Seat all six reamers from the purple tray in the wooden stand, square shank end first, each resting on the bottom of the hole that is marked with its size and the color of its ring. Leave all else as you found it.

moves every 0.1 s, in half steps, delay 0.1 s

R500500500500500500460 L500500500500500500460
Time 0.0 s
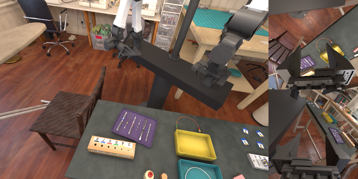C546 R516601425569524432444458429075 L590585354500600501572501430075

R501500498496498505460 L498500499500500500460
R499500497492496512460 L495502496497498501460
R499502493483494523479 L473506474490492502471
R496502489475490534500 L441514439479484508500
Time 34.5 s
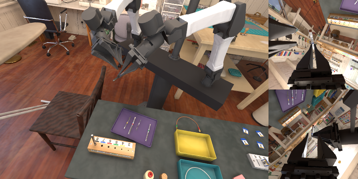C546 R491578354543534416567425504028 L491576339433547442574550455006

R526532441 L504474500
R526528450499502502500
R516518461499500502500
R505508471496502503472
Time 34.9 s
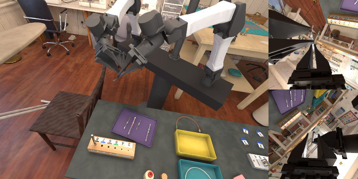C546 R496583348543535417567425503028 L491576339433547442574550455006

hold
R497502483497502501500
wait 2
R498504486
hold
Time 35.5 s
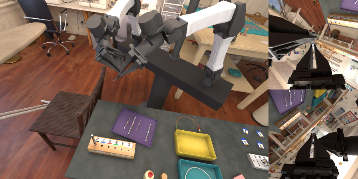C546 R496582347543535417567426504006 L491576339433547442574550455006

hold
L500500500500500500500
hold
hold
hold
L500498500500500500518
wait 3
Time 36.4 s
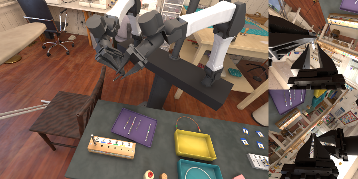C546 R496582347543535417567426504006 L491576339433547442574550455024

R498502486496502503500 L499496502
R495494487489500508500 L500490504501504503500
R494486484481500517500 L498492508506512501500
R493472483471498528500 L494508517514524498500
R493468483462496537500 L493522523521536492500
R493470486459492545500 L497524521528542489500
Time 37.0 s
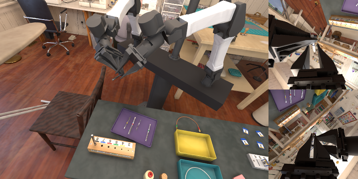C546 R495583345541532415572431509006 L490577340430549448571552452024

R495466487454490549500 L501522516532546489500
R499460488452484550500 L504522515533546487500
R496472489453482548500 L512528517535546483500
R485506489461482546500 L517532519534546479500
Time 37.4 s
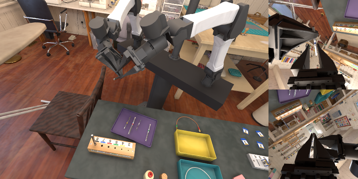C546 R494584344540527413582447521006 L490577340424556468564556447024

R481532489467482542500 L518530518534544479500
R478534490470482539500 L516526512532540480500
R482528487472482535500 L510522502526534482500
R481514484476486528500 L502516492519526487500
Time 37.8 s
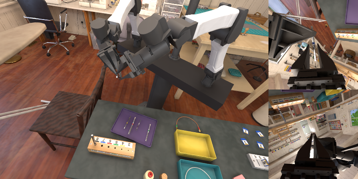C546 R492585343542523412588466533006 L491577339424563487558559444024

R481504484482490520500 L493512486511516492500
R484498488488494512500 L493510486504508495500
R485496489491498505500 L494510488501502498500
R489494490 L495510491
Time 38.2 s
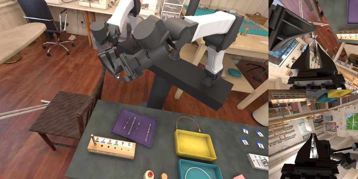C546 R491586342543521412589473537006 L489576336424564493556560442024

hold
hold
hold
L497530492504500497500
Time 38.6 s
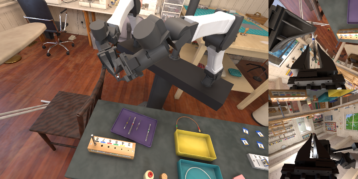C546 R491586342543521412589474537006 L489576336423564493556560442024

L499544493506498496476
L499548493
hold
hold
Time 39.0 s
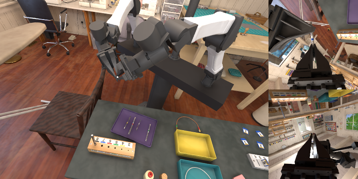C546 R490587342543521412589473537006 L489578336423564493556560443006

L500532496
hold
hold
R494488493495498502515
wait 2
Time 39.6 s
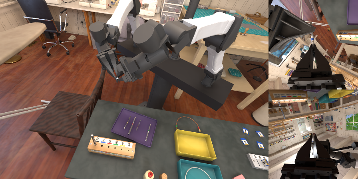C546 R490587342543521412589473537020 L489578336423564493556561443006

hold
R493484506495498502500 L496528485497498496500
R492472525492496503500 L488524465487498500500
R487464542492494503500 L476522442471498504500
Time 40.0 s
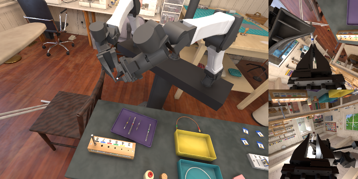C546 R490587342543521412589474538021 L489579336423564493556560443006

R481460559 L469520417456498508500
R477454558491498505500 L464522394443496508500
R479452548491498505500 L462526376434494508500
R487460532 L464532366431492505500
